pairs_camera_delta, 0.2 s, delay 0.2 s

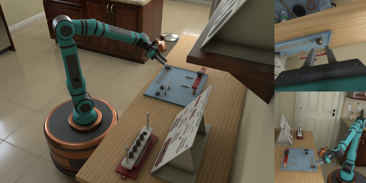R 196 -212 1747, 73 68 9, 42 -55 72, 35. Base. Camera 948, 1 -80 -61

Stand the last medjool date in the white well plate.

position x=+17 y=+28 z=+10 rotation rx=+0.0 ry=-0.2 rz=-0.1 | base forward=+0 left=+0 turn_left=+0.0
